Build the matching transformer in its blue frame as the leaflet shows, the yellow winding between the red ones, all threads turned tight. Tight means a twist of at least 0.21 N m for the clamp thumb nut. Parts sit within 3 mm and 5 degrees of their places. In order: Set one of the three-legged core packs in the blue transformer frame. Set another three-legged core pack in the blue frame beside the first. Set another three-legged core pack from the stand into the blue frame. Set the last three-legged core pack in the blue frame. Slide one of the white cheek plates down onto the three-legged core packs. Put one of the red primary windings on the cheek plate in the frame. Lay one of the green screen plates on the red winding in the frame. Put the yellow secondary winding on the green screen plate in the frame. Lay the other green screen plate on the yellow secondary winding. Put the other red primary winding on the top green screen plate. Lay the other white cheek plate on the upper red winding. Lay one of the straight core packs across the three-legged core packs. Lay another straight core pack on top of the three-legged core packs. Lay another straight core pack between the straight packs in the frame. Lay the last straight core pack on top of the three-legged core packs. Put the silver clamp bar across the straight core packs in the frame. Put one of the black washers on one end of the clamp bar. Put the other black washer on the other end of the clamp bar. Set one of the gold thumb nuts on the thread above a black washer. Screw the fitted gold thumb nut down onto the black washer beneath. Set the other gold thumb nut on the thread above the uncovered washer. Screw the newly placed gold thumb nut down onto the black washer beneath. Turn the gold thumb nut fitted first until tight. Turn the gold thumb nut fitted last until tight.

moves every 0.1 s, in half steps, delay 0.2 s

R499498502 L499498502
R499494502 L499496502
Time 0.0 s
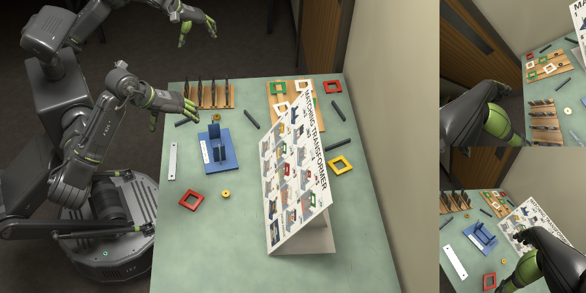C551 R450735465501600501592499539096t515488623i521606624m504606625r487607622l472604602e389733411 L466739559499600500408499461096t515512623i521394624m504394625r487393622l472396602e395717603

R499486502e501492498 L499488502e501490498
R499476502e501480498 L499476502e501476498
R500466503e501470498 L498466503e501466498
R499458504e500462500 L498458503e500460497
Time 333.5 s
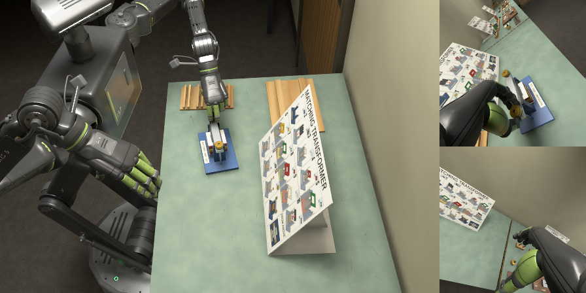C551 R440683380501600500598499480096t515488623i521606624m504606625r487607622l472604602e359683370 L474780513499600500476499597019t514470624i524436625m505436625r490460563l479461557e454719610

L499498502502566501500r500500497l500500498
L499498502500582500500
L499498502500594500500t500470487i498518494m501514494r500499497l500499498
L496498502500600500500
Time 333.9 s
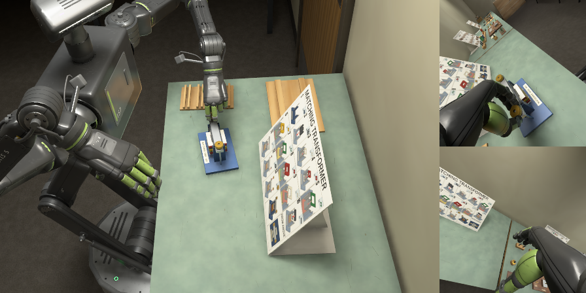C551 R440683380501600500598499480096t515488623i521606624m504606625r487607622l472604602e359683370 L474780513499600501511499599018t519469624i524435625m505438624r490460560l479461554e459718606

L493498502499600502500t494471487i497520493m501512495l500499498
L495498504499580502500
L494498505500554500500t493470487r499499499l500499499
L494498505501540498500
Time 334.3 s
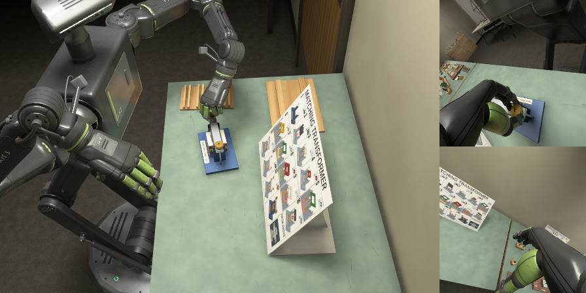C551 R441684380501600501598499480096t515488623i521606624m504606625r487607622l472604602e359683370 L474780513499600500572501569017t522469624i524435626m505439624r491459557l479460552e470721595

L495498506503536500500e523498470
L498498503500488500500t491470486r500499499l500499499
hold
hold
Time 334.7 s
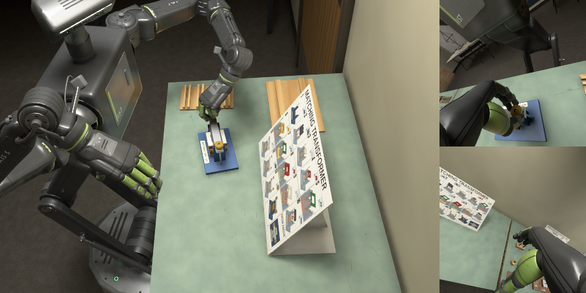C551 R440684380501600501598499480096t515488623i521606624m504606625r487607622l472604602e359683370 L474780513499600501587500549017t522469624i523435626m505439624r490458557l478459551e473721592

Lt493469486i498518493r500499500
hold
L498498503500506500500
L496498502500516500500t492469486i498517494
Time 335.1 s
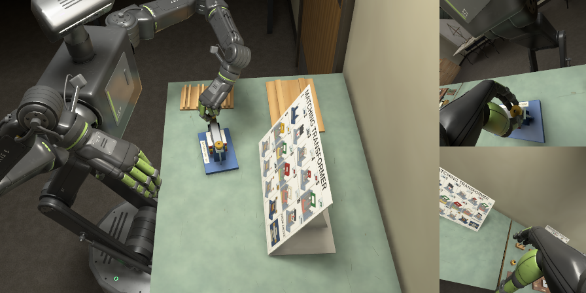C551 R440683380501600500598499480096t515488623i521606624m504606625r487607622l472604602e359683370 L474780513499600500581501559018t519470624i523436625m505438625r490457556l478458551e472721593

L495498504500524500500
L495498504500528500500
L495498504500526500500
L496498502500518500500t491469486
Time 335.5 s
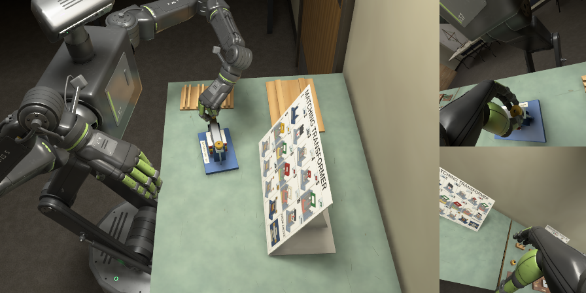C551 R440684380501600501598499480096t515488623i521606624m504606625r487607622l472604602e359683370 L474780513499600500587501550018t518470624i524436625m505438625r490457556l478458551e474722591

L496498502500514500500
L496498502500512500500
L496498502500510500500
L499498502500498500500
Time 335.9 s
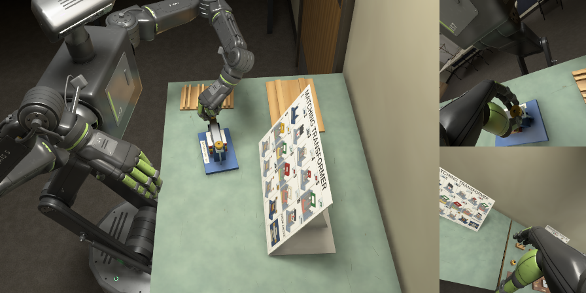C551 R440683380501600501598499480096t515488623i521606624m504606625r487607622l472604602e359683370 L474780513499600500592501539018t516470624i524436625m505437625r490457556l478458551e475722589

hold
hold
hold
Lt493470487
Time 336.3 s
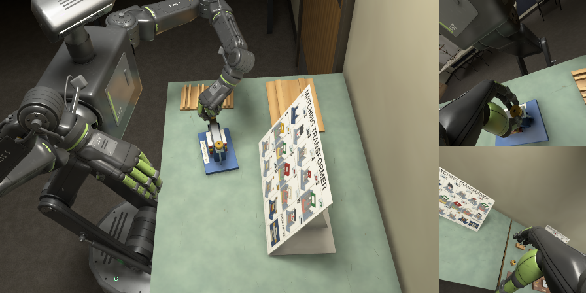C551 R440683380501600501598499480096t515488623i521606624m504606625r487607622l472604602e359683370 L474780513499600499592501540018t516470624i524436625m505437625r490457556l478458551e475722589

Lt497478492i498513496m500510496
Lt497492498i499504499m500504499
Lt500501500i500499500m500499500
Lt500503500i500497500m500497500
Lt499504500i500495500m500495500
Lt498509500i500491500m501490500r500501502l500502504
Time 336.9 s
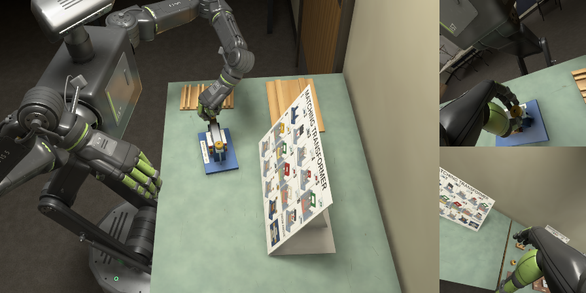C551 R440683380501600501598499480096t515488623i521606624m504606625r487607622l472604602e359683370 L474779513499600500592501540021t517472624i524434626m505436625r490457556l478458551e475722589

Li499494500m501491500r500502506l500501503
Lt499504500m501495500r500501504l501502506
hold
Lr500502504l500500503
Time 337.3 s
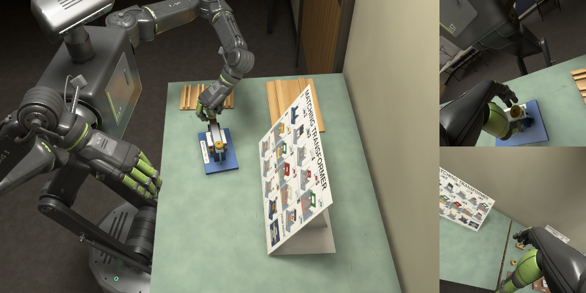C551 R440683380501600501598499480096t515488623i521606624m504606625r487607622l472604602e359683370 L474779513499600500592501539038t515480624i524427626m506427625r490459560l478459554e475722589

L499496502l500500502
L499488502l500500502
L499476502r500500502l501501502
L499464502
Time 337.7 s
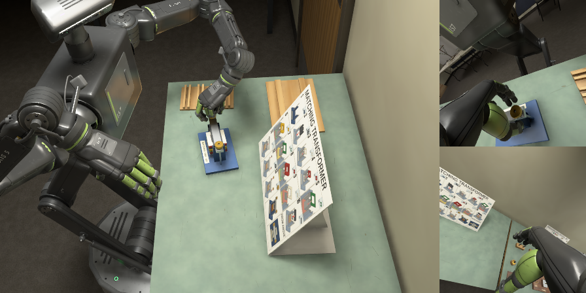C551 R440683380501600501598499480096t515488623i521606624m504606625r487607622l472604602e359683370 L474779513499600500592501539038t515480624i524427626m506427625r490461564l478460558e475722589

L494454501t500503500i500497500m500497500r500499501
L476442499r500499501
L456432494i500498500
L445430490e502466501
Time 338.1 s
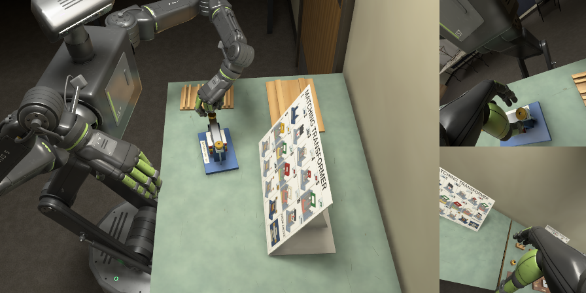C551 R440683380501600501598499480096t515488623i521606624m504606625r487607622l472604602e359683370 L473771513499600500592501539040t515481624i524425626m506425625r490460566l479461559e475719589

L446430489e501460498
L446430489
L449434491
L468458496
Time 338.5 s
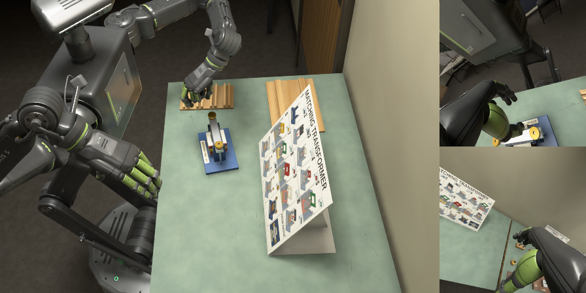C551 R440684380501600501598499480096t515488623i521606624m504606625r487607622l472604602e359683370 L462756510499600500592501539043t515482624i524424626m506424625r490460566l479461559e475711589

L487486500
hold
L500500503
hold
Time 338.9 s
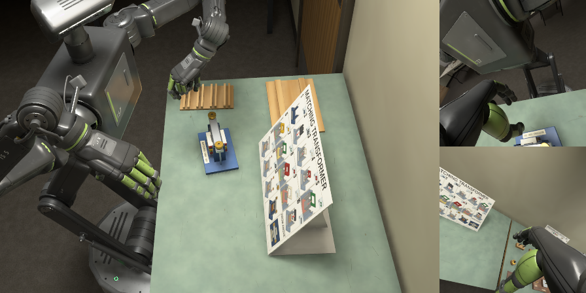C551 R440683380501600501598499480096t515488623i521606624m504606625r487607622l472604602e359683370 L457749509499600500592501539043t515482624i524424626m506424625r490460566l479461559e476709589

hold
hold
hold
hold
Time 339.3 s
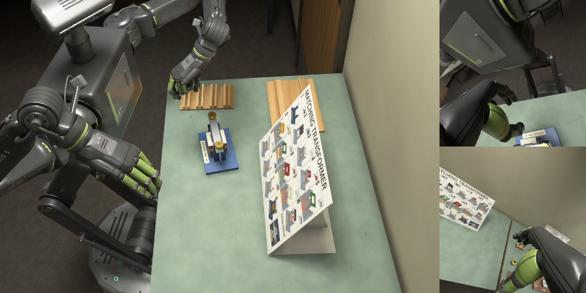C551 R440683380501600501598499480096t515488623i521606624m504606625r487607622l472604602e359683370 L457749509499600500592501539043t515482624i524424626m506424625r490460566l479461559e476709589

hold
hold
hold
hold
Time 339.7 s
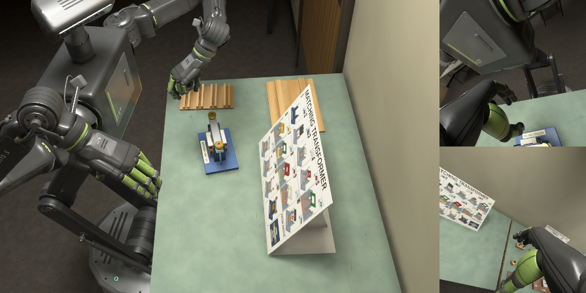C551 R440683380501600501598499480096t515488623i521606624m504606625r487607622l472604602e359683370 L457749509499600500592501539043t515482624i524424626m506424625r490460566l479461559e476709589

hold
hold
hold
hold
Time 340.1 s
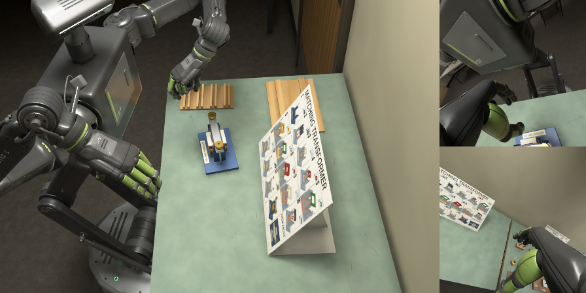C551 R440683380501600501598499480096t515488623i521606624m504606625r487607622l472604602e359683370 L457749509499600500592501539043t515482624i524424626m506424625r490460566l479461559e476709589

done
